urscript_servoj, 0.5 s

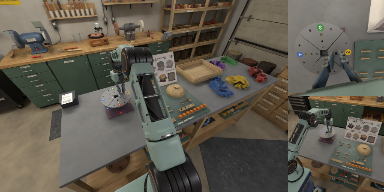R joints 7 54 9 61 -8 65 -11, 672 -34 138, 0 0 -100, 21 -98 0, 16. Torso joints 455. Base. Camera -5 99 716, 66 -31 -68, -43 -90 0
servoj([0.1305, 0.9441, 0.1583, 1.0654, -0.1448, 1.1408, -0.1837])
rq_move(225)
set_torso([0.455])
set_base([0.000, 0.000, 0.0000])

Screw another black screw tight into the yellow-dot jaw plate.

servoj([0.1486, 0.9428, 0.1862, 1.0721, -0.1607, 1.1349, -0.2916])
rq_move(222)
set_base([0.000, 0.000, -0.0002])
